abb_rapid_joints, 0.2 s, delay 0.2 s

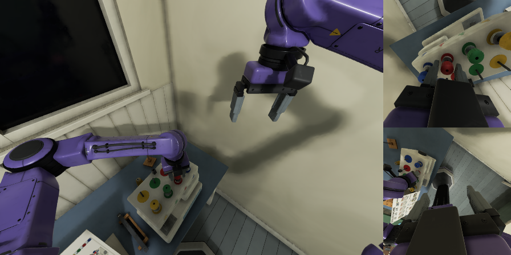R joints 152 41 69 98 7 -134 105, 389 -169 1321, 0 0 -100, 0 -100 0, 94. L joints 95 33 85 118 -55 -104 -46, 392 51 1006, 0 0 -100, -29 96 0, 40. Torso joints 800. Base. Camera 133 -2 1521, 73 -2 -68, -3 -100 0
T_ROB_R: MoveAbsJ [151.6,41.4,68.9,98.5,6.9,-133.9,104.7], vmax, fine, tool0;
T_ROB_R: g_MoveTo 94.0;
T_ROB_L: MoveAbsJ [94.9,33.1,85.2,117.5,-54.6,-104.3,-46.5], vmax, fine, tool0;
T_ROB_L: g_MoveTo 40.4;
Set_torso [799.9];
Set_base [0.0,0.0,0.0];

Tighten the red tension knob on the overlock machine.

T_ROB_R: MoveAbsJ [151.7,41.3,68.9,98.3,7.1,-134.1,104.7], vmax, fine, tool0;
T_ROB_L: MoveAbsJ [104.5,31.9,76.3,117.7,-53.3,-94.8,5.4], vmax, fine, tool0;
Set_torso [799.0];
